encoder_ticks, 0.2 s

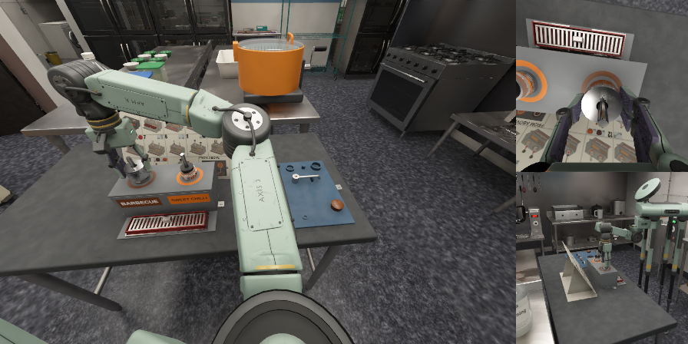R joints -20 108 -82 78 -74 101 -110, 507 501 966, 0 0 -100, -50 87 0, 56. Torso joints 601. Base. Camera 234 25 1335, 69 22 -69, 30 -95 0
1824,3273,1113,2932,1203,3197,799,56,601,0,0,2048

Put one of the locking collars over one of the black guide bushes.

1825,3291,1088,2933,1225,3177,1118,48,601,0,0,2048
